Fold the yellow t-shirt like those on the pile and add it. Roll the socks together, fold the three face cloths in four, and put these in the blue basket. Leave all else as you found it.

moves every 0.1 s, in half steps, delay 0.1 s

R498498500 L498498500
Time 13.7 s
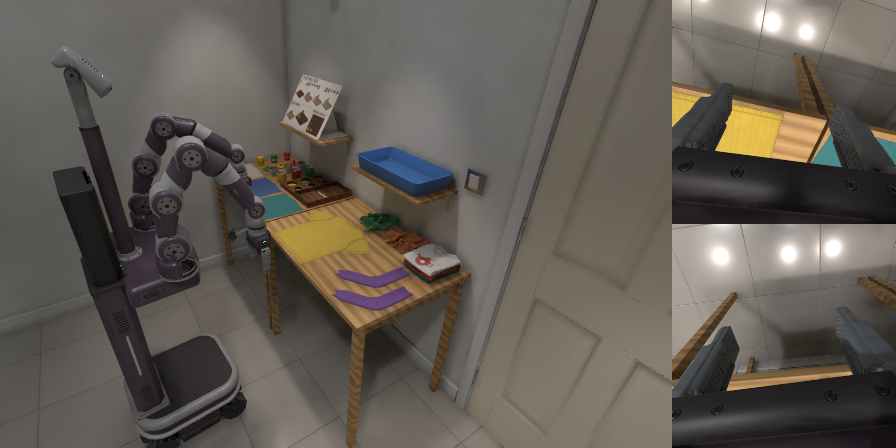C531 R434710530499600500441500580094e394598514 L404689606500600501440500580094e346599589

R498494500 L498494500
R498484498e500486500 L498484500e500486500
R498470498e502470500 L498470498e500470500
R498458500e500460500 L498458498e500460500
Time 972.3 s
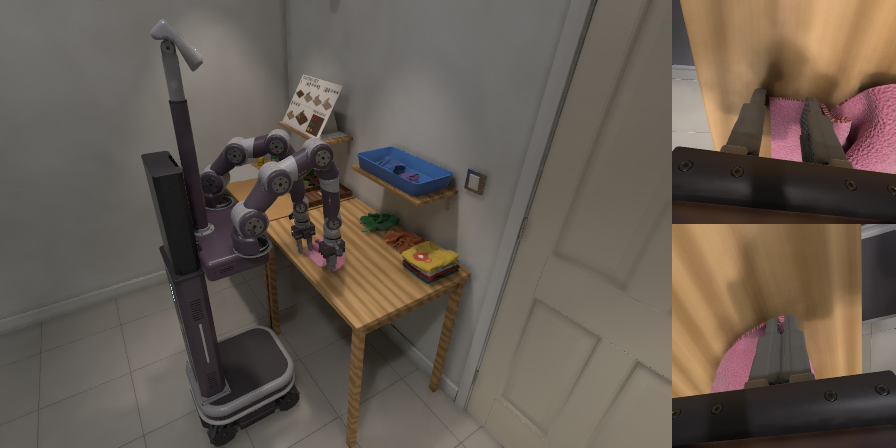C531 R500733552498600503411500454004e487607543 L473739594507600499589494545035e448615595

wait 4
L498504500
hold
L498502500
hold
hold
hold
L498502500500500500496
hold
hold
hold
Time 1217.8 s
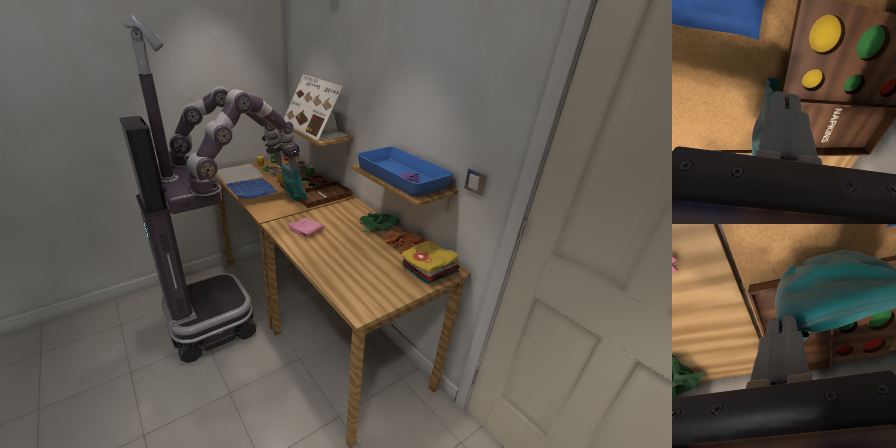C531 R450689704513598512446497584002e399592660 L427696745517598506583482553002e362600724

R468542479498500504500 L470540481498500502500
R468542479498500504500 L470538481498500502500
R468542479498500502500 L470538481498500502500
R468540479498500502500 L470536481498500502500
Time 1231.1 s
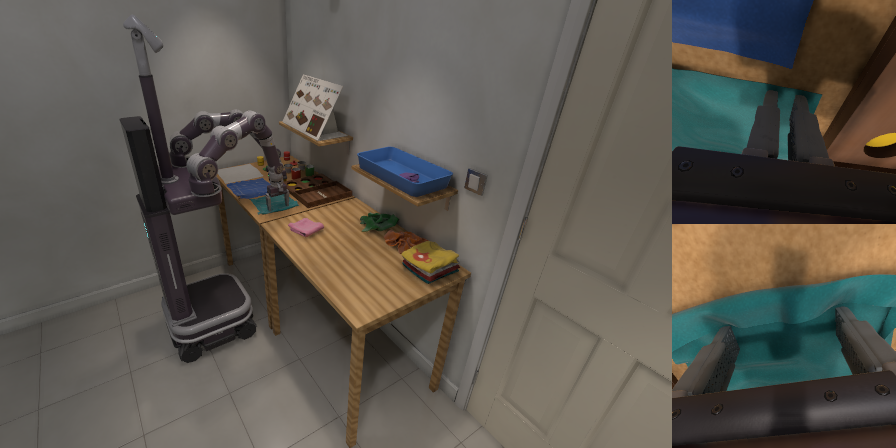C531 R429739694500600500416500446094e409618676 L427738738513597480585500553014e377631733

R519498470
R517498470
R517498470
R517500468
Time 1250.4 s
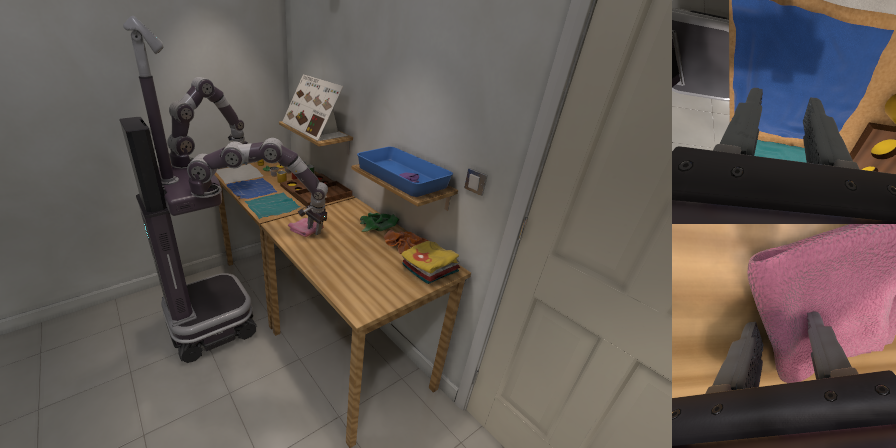C531 R479738635487598516428479566041e437634626 L369704764502600497584500554041e338592735

R494502503500500500496
R494502503
R494502503500500500496
R492502505
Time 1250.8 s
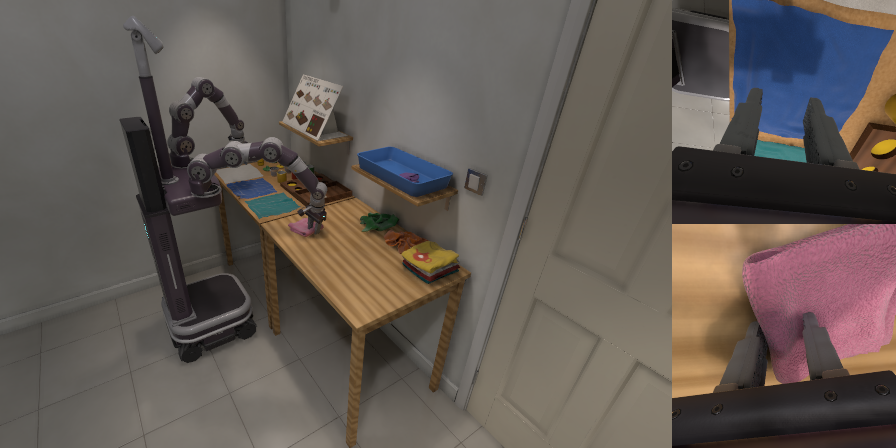C531 R478738636487598517428479566033e436633627 L369704764502600497584500554041e338592735

R494502503500500500496
R494502503
R494502503500500500495
R492502505
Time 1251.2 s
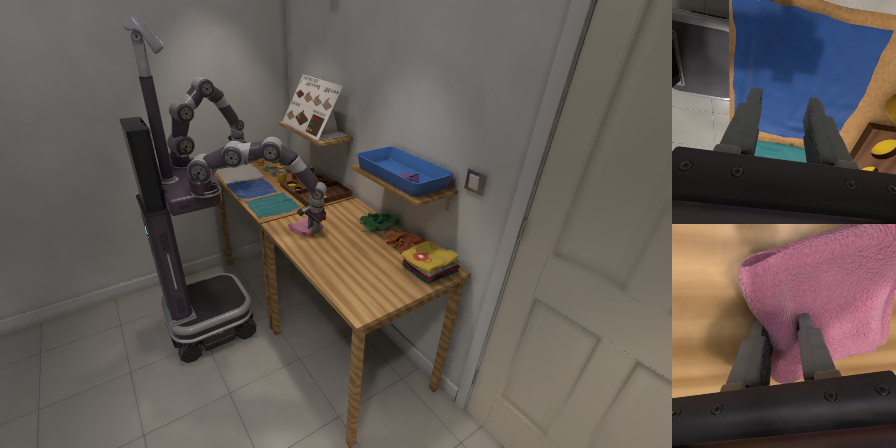C531 R478738636487598517428479566025e436633627 L369704764502600497584500554041e338592735

R494504503498500498496
R494502503
R494502503500500500495
R492504505
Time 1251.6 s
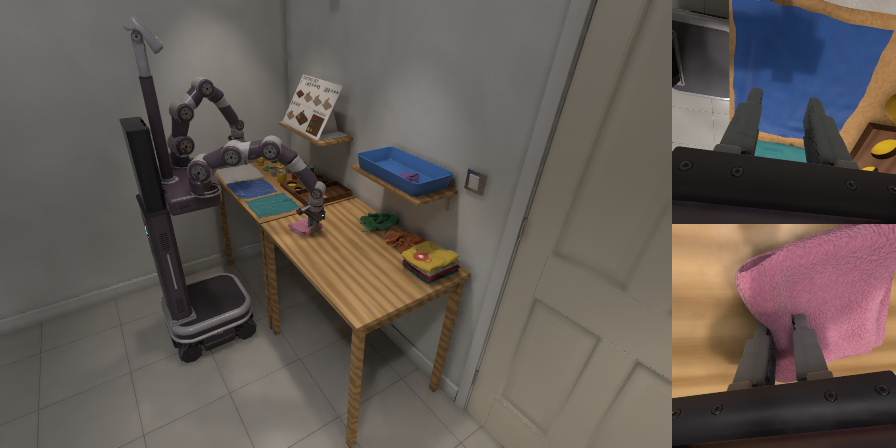C531 R477738637487598516428480566019e436632627 L369704764502600497584500554041e338592735

R492502503500500500494
R494502503
R496504502500500500494
hold
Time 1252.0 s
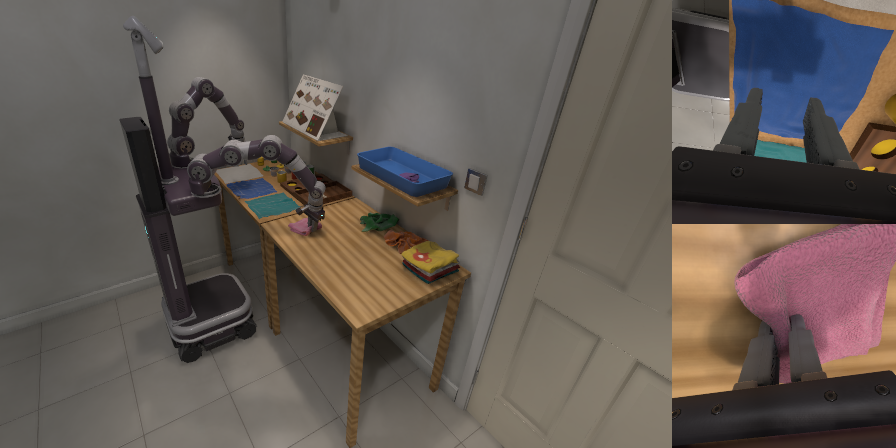C531 R476738637487598517428479566014e436631628 L369704764502600497584500554041e338592735

R496504500500500500493
R496504500500500500493
R498504500500500500494
R498502500500500500494
R498504500500500500494
hold
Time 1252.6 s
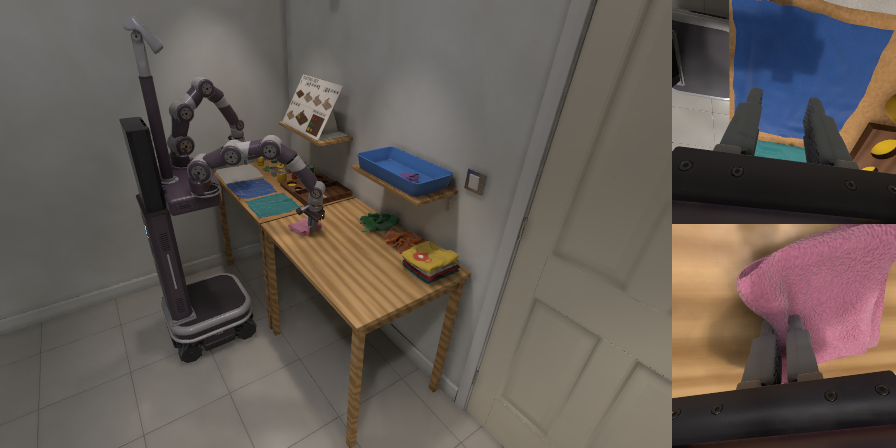C531 R476737637487598517428479566012e436631628 L369704764502600497584500554041e338592735

hold
hold
R494490503498500498500
R491478507498500496500
R485458514495500494500
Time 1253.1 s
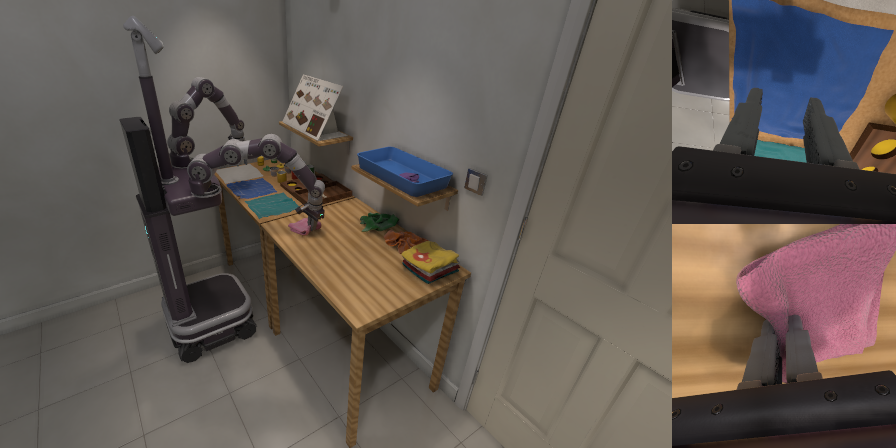C531 R476736638488598516427480566011e435630628 L369704764502600497584500554041e338592735

R478440520493502493500
R472432525493504491500
R473432527493506491500
R475432529495506492500
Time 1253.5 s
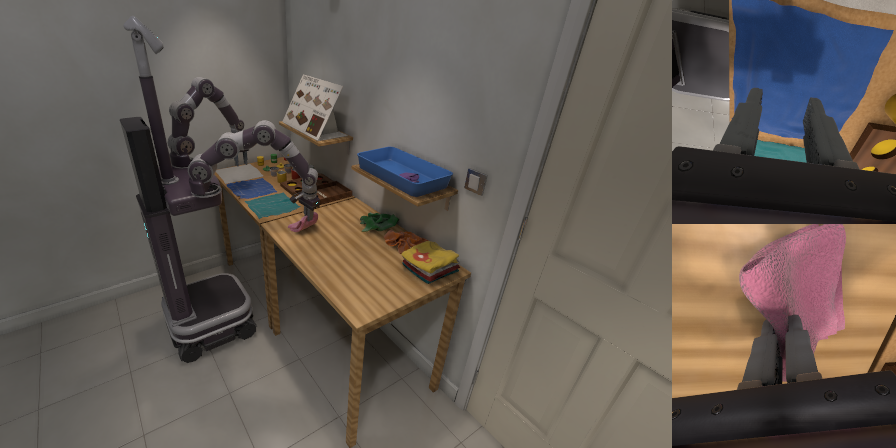C531 R472724642495599511428489568011e429617632 L369704764502600497584500554041e338592735

R477432528495506492500
R477432526493508493500
R477434528495510492500
R473442535497510494500
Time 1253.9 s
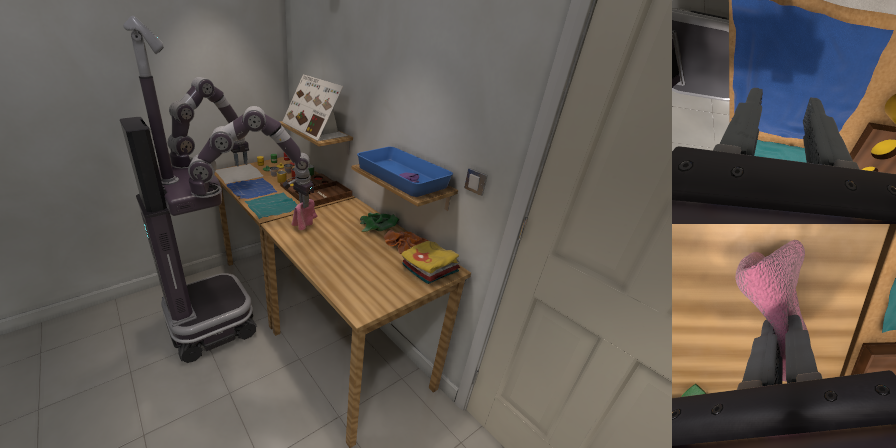C531 R467710648502600507431496572011e419604636 L369704764502600497584500554041e338592735

R470452543498508496500
R471460555500508496500
R472466563502510496500
R471470567502510498500
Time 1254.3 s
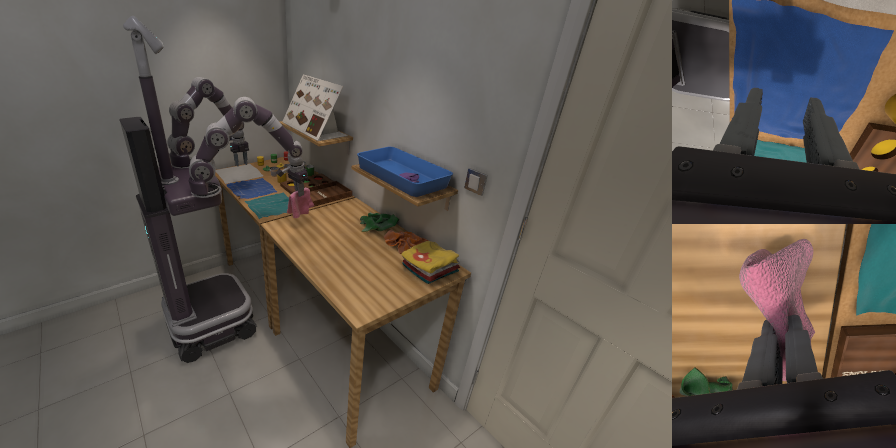C531 R461700659507600505435500576011e410596641 L369704764502600497584500554041e338592735

R469476567502510498500
R469482567502508498500
R469488567502506498500
R468490565504506498500
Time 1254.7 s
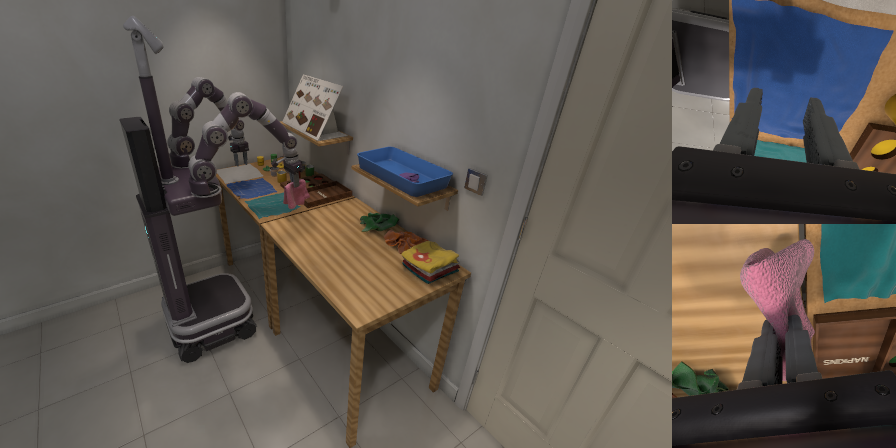C531 R455696674509599505440501580011e403592647 L369704764502600497584500554041e338592735

R466492566
R466494566504504500500
R466494566504506498500
R467496568
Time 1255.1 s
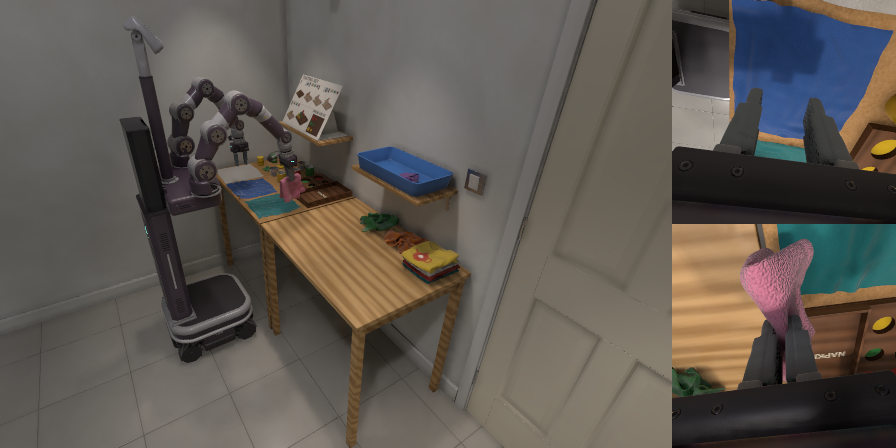C531 R448694688511599507442501582011e399592653 L369704764502600497584500554041e338592735

R467496568502504498500
R467496568
R466496566504504498500
R473498549
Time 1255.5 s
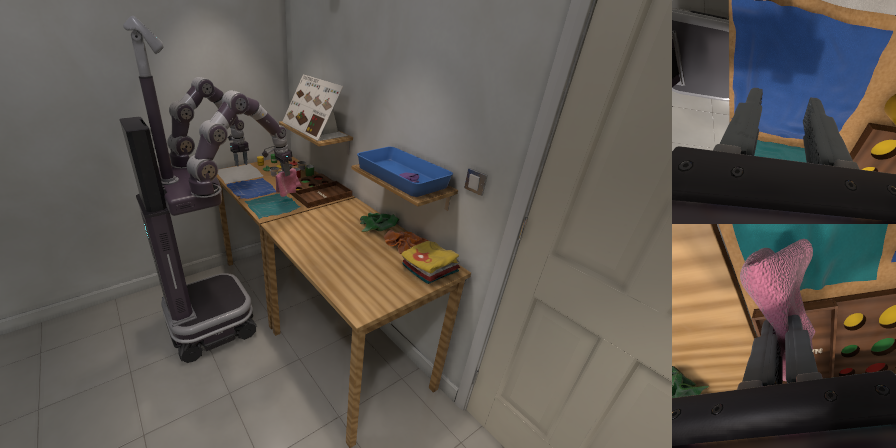C531 R441694703513599507444502583011e395593661 L369704764502600497584500554041e338592735

R483498532502504500500
R493498515
hold
hold
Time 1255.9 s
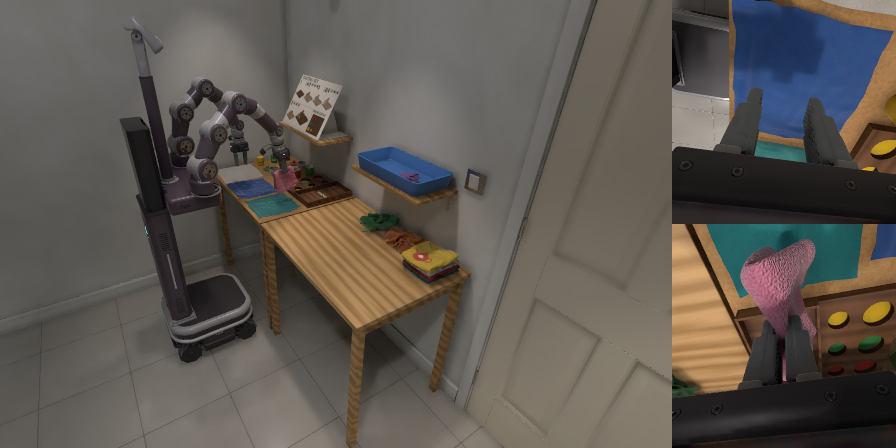C531 R438694710513599508446501584011e393594664 L369704764502600497584500554041e338592735

hold
R498498498
hold
hold
R500498496
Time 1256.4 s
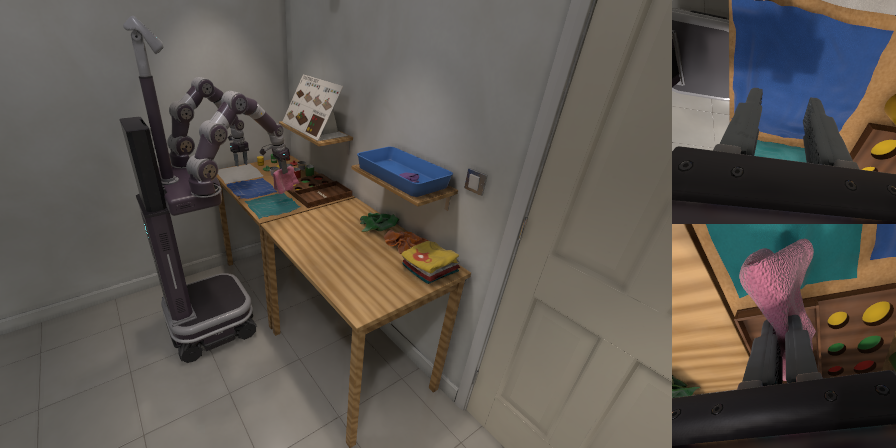C531 R438694710513599508446501584011e393594664 L369704764502600497584500554041e338592735

hold
hold
hold
hold
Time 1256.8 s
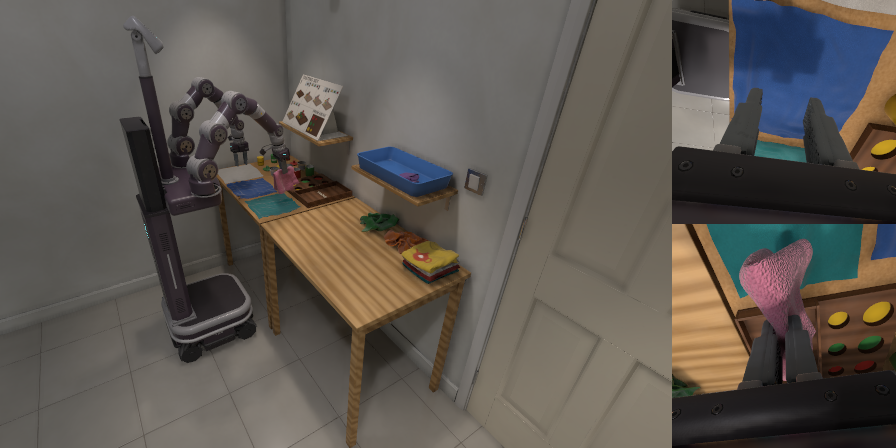C531 R438694709513599508446501584011e393594664 L369704764502600497584500554041e338592735

hold
hold
hold
hold
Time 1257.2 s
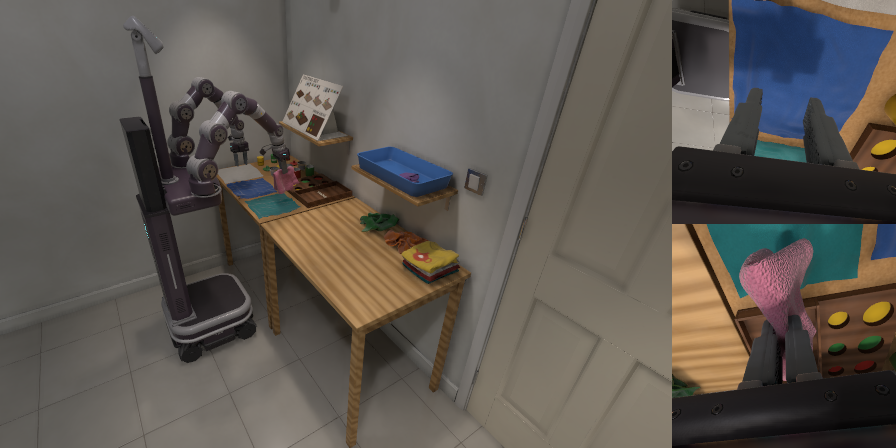C531 R438694709513599508446501584011e393594664 L369704764502600497584500554041e338592735

hold
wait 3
R498494498 L500494498
R498488498e502488500 L500486498e500490500
R500478498e502478502 L498478498e502480502
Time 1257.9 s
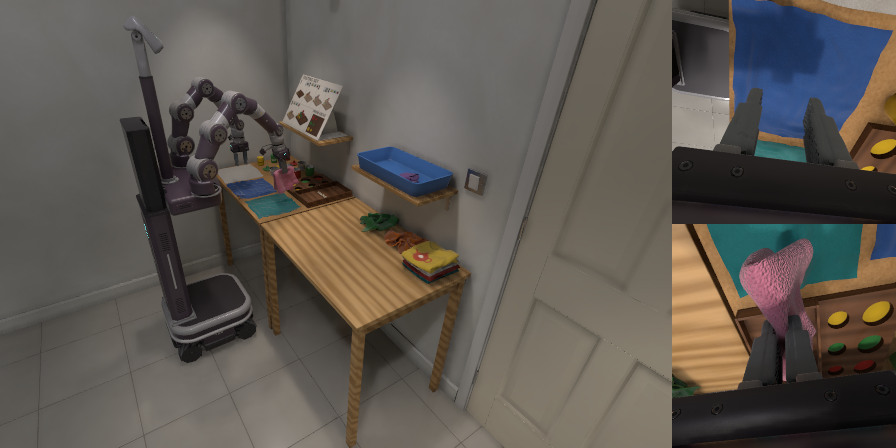C531 R438693709513599508446501584011e393594664 L369703764502600497584500554041e338592735

R500472498e502472502 L498472498e502472502
R498466496e502466500 L498466498e502466502
R498458498e500458500 L500458498e502460502
R500452498e500454500 L500452498e500454500
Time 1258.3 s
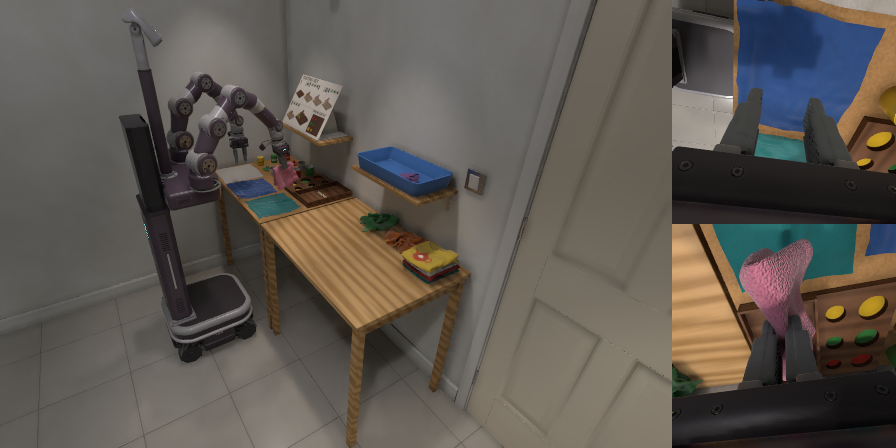C531 R438686709513599508446501584011e393588664 L369697764502600497584500554041e338586735

R500446498e500452498 L500444498e498452496
R498442498e498452496 L500442498e496450496
R498446498e498454498 L498446498e498452498
R500454498e502456500 L498454498e500456502
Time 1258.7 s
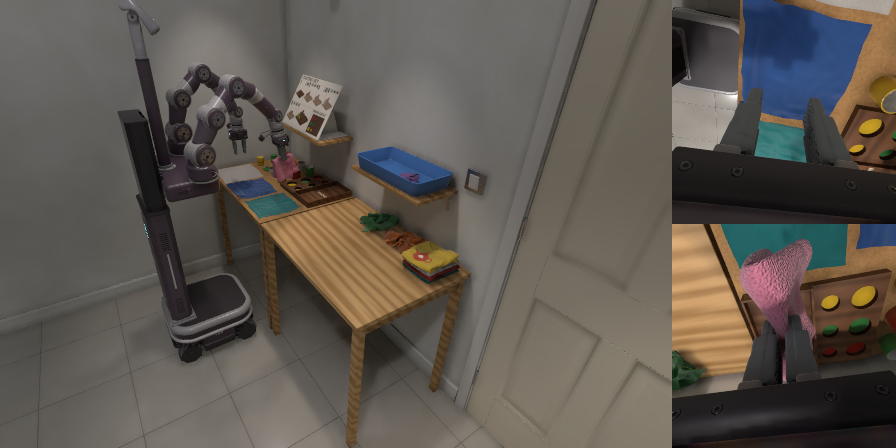C531 R438675709514599508446501584011e393577664 L369685764502600497584500554041e337575734

R500454498e502456500 L500454498e500456502
R500454498e500456500 L500454498e500456500
R498458498e502458500 L498458498e502458502
R498458496e502458500 L498458498e502458502
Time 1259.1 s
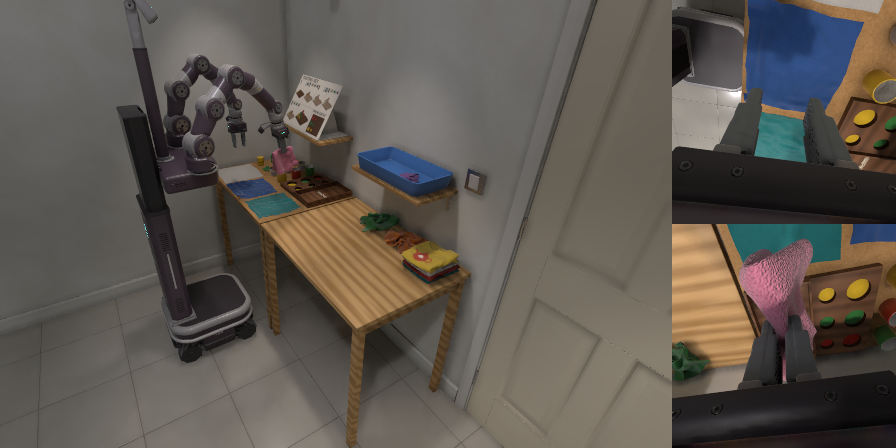C531 R438665709513599508446501584011e393567664 L369675764502600497584500554041e337565734

R498454498e500456500 L498456498e500458500
R500452498e500456500 L500452498e500456500
R500456498e502458500 L500456498e502458502
R500456498e502458500 L498456498e502458502
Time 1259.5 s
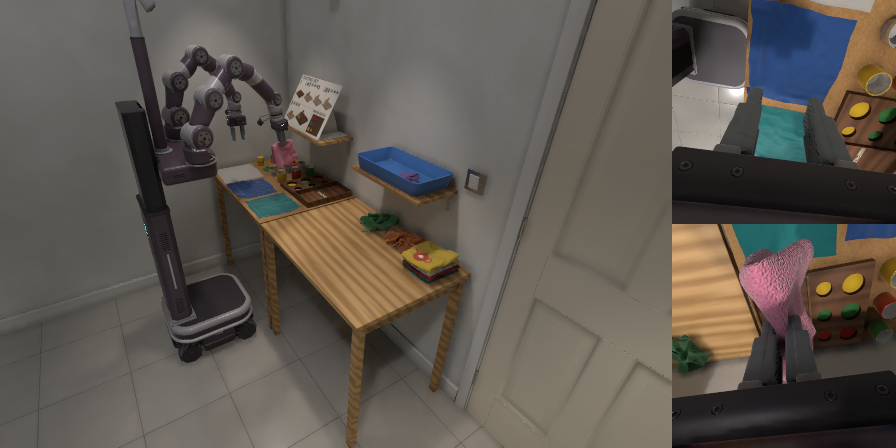C531 R438655709513599508446501584011e393558664 L369665764502600497584500554041e337556734

R498458498e502458500 L498458498e502458502
R498456498e500456500 L500456498e500458500
R498454496e500456500 L500454498e500458500
R500454496e500456500 L498454498e500456500
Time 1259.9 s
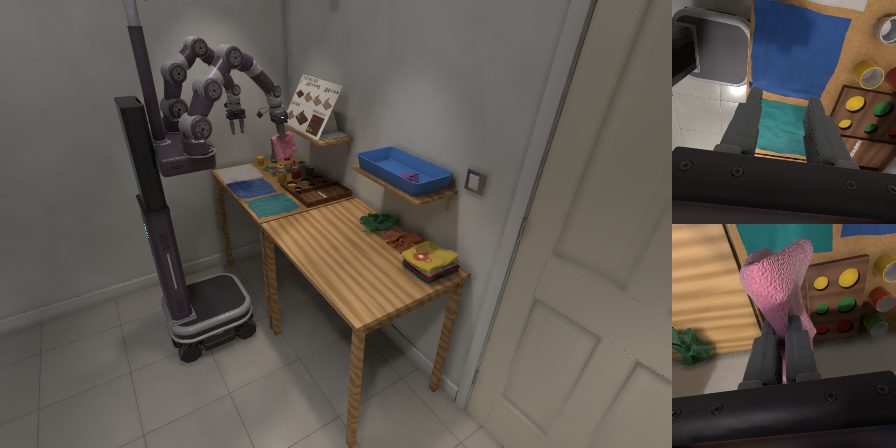C531 R438646709513599508446501584011e393548664 L369656764502600497584500554041e337546735

R500454498e502456500 L498454498e500456502
R498456498e502458502 L500456498e502456502
R498454498e500456500 L500454498e502456500
R500452498e500456500 L498452496e500454500
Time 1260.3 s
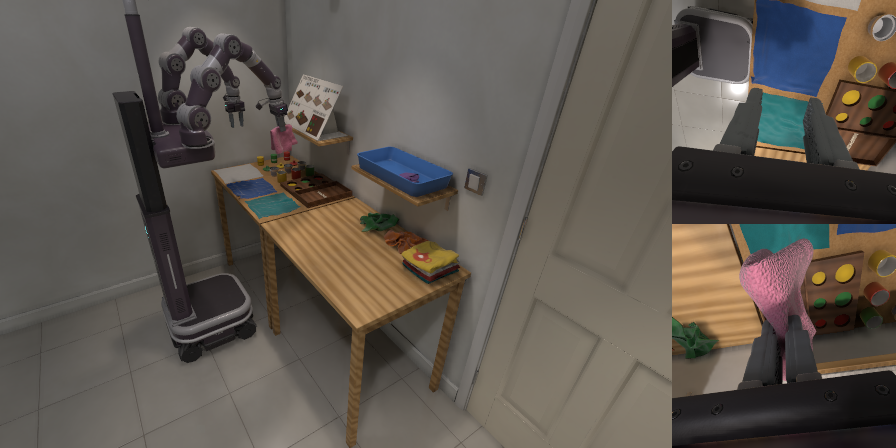C531 R438637709513599508446501584011e393539664 L369647764502600497584500554041e337537735

R500452498e500456500 L498452496e500456500
R498456496e500458500 L498456498e502458502
R498460496e502460500 L500460498e502460502
R500456498e502458500 L500458498e500460500
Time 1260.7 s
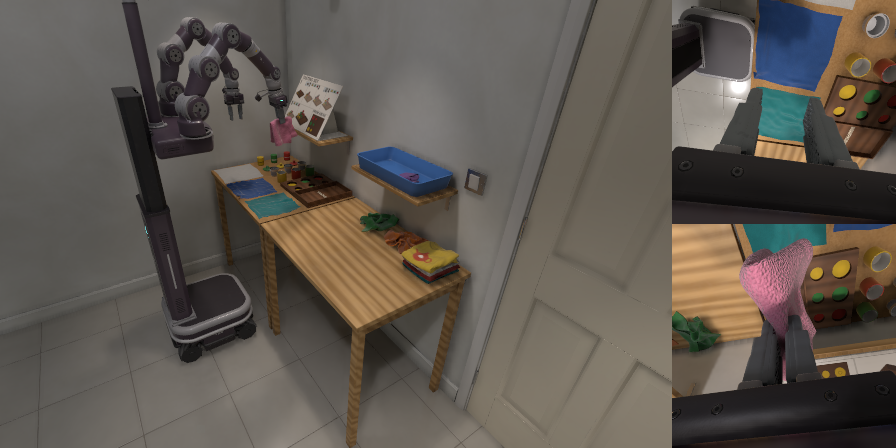C531 R438627709513599508446501584011e393529664 L369637764502600497584500554041e337527734

R500456498e502458502 L498456498e500458500
R498460498e502458502 L498458498e502458504
R498464498e502460504 L498464498e507460505
R498470498e504466504 L500470498e507468505
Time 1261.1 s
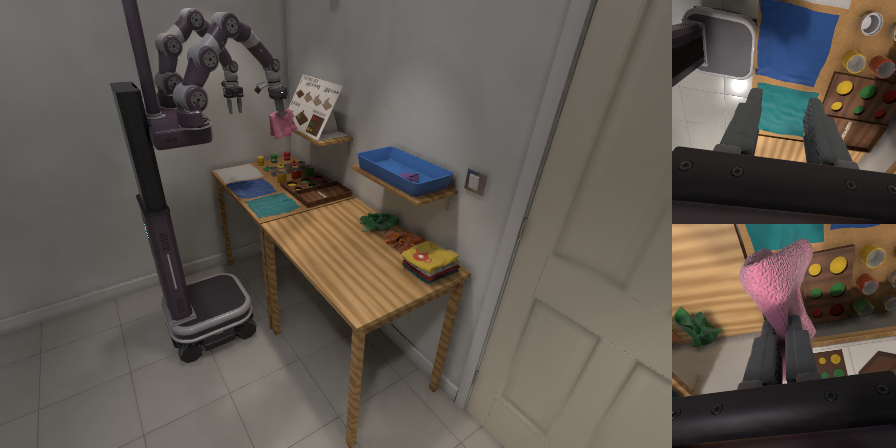C531 R438618709513599508446501584011e393520664 L369628764502600497584500554041e337518735

R500478498e502478502 L500478498e502478502
R500486496e500488500 L500486498e500488500
hold
L498496496
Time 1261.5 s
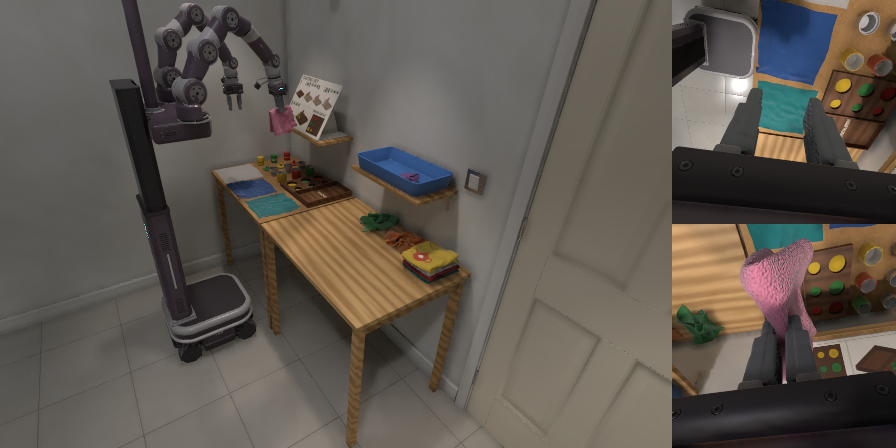C531 R438615709513599508446501584011e393514664 L369625764502600497584500554041e338513735

hold
hold
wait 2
R498498498 B500499500
B500495500
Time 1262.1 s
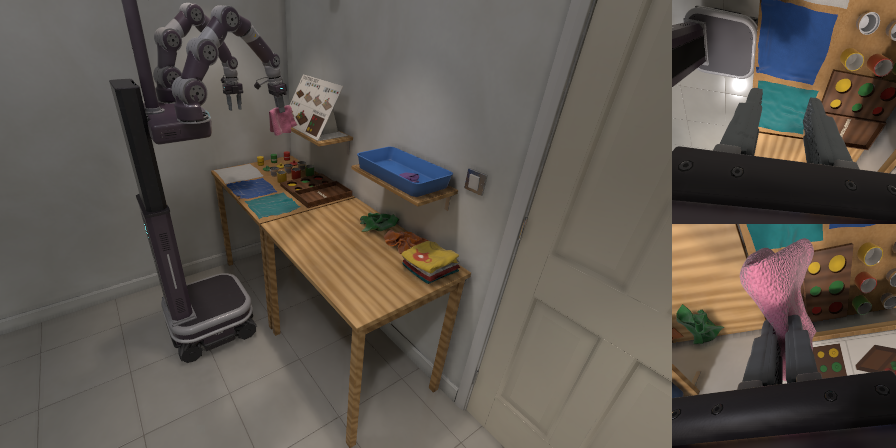C531 R438614709513599508446501584011e393514664 L369625764502600497584500554041e338513735

B500487500
B500479500
B500471500
B500463500
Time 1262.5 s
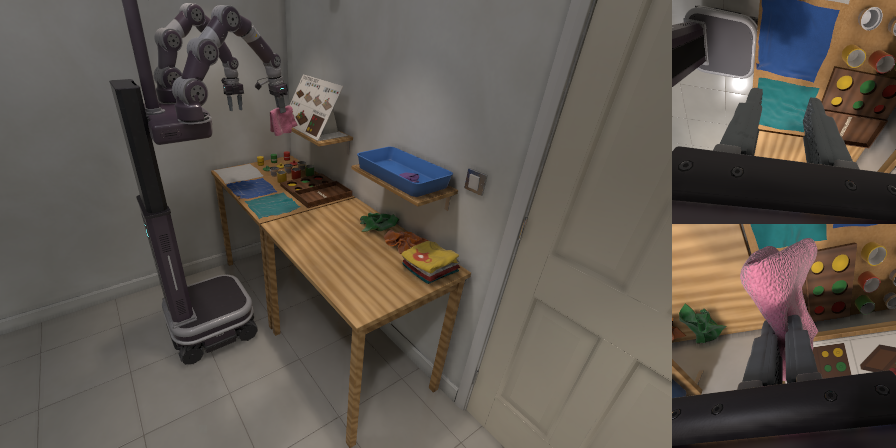C531 R440614706514599507446501584011e396514660 L371625760502600497584500554041e341513731

B500456501
B500450501
B500444500
B500439500
